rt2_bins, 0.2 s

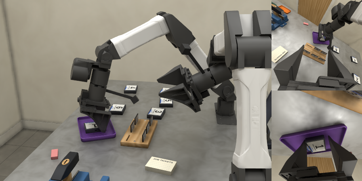R 485 -112 18, 24 12 -96, -41 91 1, 68. L 275 -47 188, 88 4 -47, 17 -96 23, 75. Camera 189 864 512, 17 -92 -34, -99 -17 -3

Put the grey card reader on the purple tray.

0 122 126 135 125 135 128 22 128 128 128 128 128 128 0
